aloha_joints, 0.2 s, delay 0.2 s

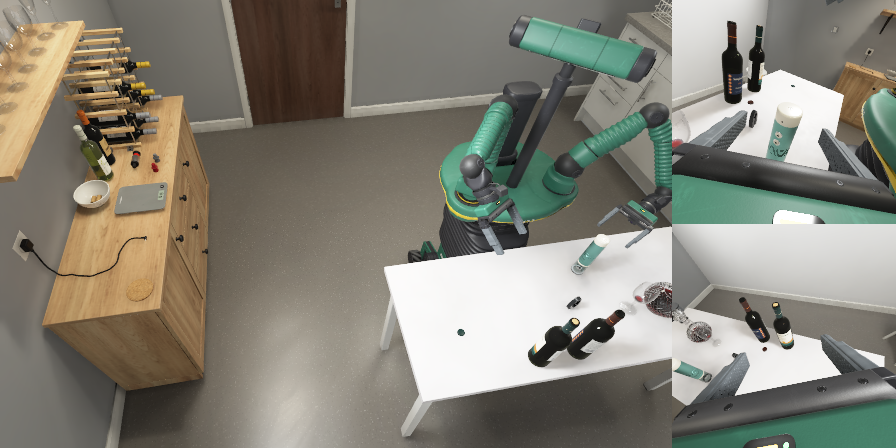R joints 36 -7 -4 106 50 70 95, 464 -288 400, 65 41 -64, 53 -85 -1, 110. L joints 93 37 42 123 37 72 38, 351 270 171, 36 -87 -34, -92 -39 1, 110. Torso joints 569. Base. Camera 1121 -951 1413, -62 11 -78, 16 99 1
[1.617, 0.653, 0.730, 2.151, 0.640, 1.249, 0.663, 1.00, 0.633, -0.129, -0.062, 1.855, 0.876, 1.229, 1.661, 1.00, 0.569, 0.000, 0.000, 0.000]

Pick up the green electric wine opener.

[1.569, 0.845, 0.627, 2.131, 0.520, 1.080, 0.578, 1.00, 0.515, -0.090, 0.132, 1.818, 0.774, 0.935, 1.984, 1.00, 0.569, 0.000, 0.000, 0.000]
